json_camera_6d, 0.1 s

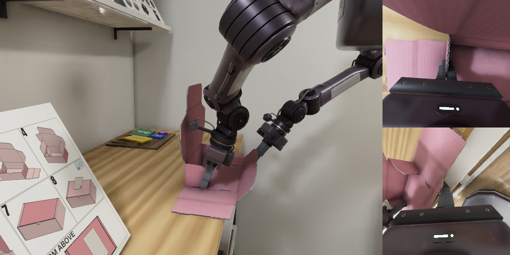R 228 107 1055, -62 78 10, 67 46 58, 0. L 36 155 824, -34 90 26, 21 -19 96, 3. Base. Camera 1137, 2 -98 -20
{"right": {"position": [0.228, 0.107, 1.055], "rotation": [-0.409, -0.428, 0.806, 0.668, 0.462, 0.584], "gripper": 0.000}, "left": {"position": [0.036, 0.155, 0.824], "rotation": [-0.914, -0.385, 0.126, 0.214, -0.194, 0.957], "gripper": 0.003}, "base": [0.000, 0.000, 0.000]}

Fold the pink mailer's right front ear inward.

{"right": {"position": [0.198, 0.085, 1.051], "rotation": [-0.319, -0.386, 0.866, 0.723, 0.492, 0.485], "gripper": 0.000}, "left": {"position": [0.038, 0.172, 0.826], "rotation": [-0.918, -0.370, 0.143, 0.225, -0.190, 0.956], "gripper": 0.000}, "base": [0.000, 0.000, 0.000]}
